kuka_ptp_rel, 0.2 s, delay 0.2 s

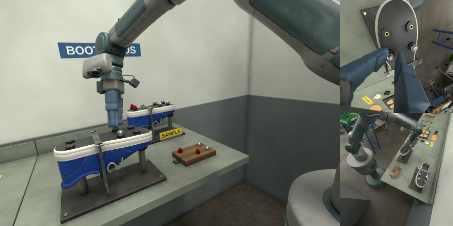R joints -15 39 74 16 77 -39, 600 219 199, -24 21 -95, -72 62 32, 20. Torso joints 135. Camera 88 420 353, 74 -63 -25, -66 -75 -7

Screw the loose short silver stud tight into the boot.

PTP_REL {A1 -2.38, A2 1.23, A3 -2.24, A4 -6.82, A5 2.63, A6 -21.90}
